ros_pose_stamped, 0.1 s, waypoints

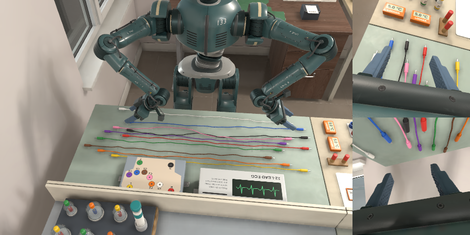R 379 -328 115, -4 -76 -64, 100 -5 0, 68. L 361 393 126, -3 77 -64, 100 4 0, 71. Base. Camera 1301 48 1145, -66 -12 -74, -13 99 -4
right_pose: {position: {x: 0.3795, y: -0.3275, z: 0.1148}, orientation: {x: 0.657, y: 0.625, z: -0.308, w: 0.290}}
right_gripper: {position: 0.0679}
left_pose: {position: {x: 0.3606, y: 0.3930, z: 0.1259}, orientation: {x: -0.626, y: -0.653, z: -0.295, w: 0.307}}
left_gripper: {position: 0.0706}
base: {forward: 0.0000, left: 0.0000, turn_left: 0.000}

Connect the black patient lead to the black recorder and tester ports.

right_pose: {position: {x: 0.3869, y: -0.3286, z: 0.0527}, orientation: {x: 0.670, y: 0.610, z: -0.314, w: 0.283}}
right_gripper: {position: 0.0309}
left_pose: {position: {x: 0.3524, y: 0.4588, z: 0.0581}, orientation: {x: -0.633, y: -0.649, z: -0.298, w: 0.300}}
left_gripper: {position: 0.0306}
base: {forward: 0.0004, left: 0.0004, turn_left: -0.001}
